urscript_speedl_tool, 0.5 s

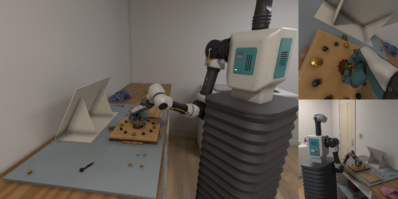R -62 387 821, 0 100 0, -88 0 48, 12, tips 18 28 106, 18 65 108, 7 45 63, -10 42 56, -22 41 51. Base. Camera 434, 0 28 96, 100 0 0

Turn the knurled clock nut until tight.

speedl(in_tool([0.001, 0.001, 0.000, 0.00, 0.01, 0.31]), a=5)
rq_move(255)
set_thumb([0.000, 0.000, 0.000])
set_index([0.000, 0.000, 0.000])
set_middle([0.000, 0.000, 0.000])
set_ring([0.001, 0.003, -0.001])
set_little([0.000, 0.000, 0.000])
set_base([0.000, 0.000, 0.000])
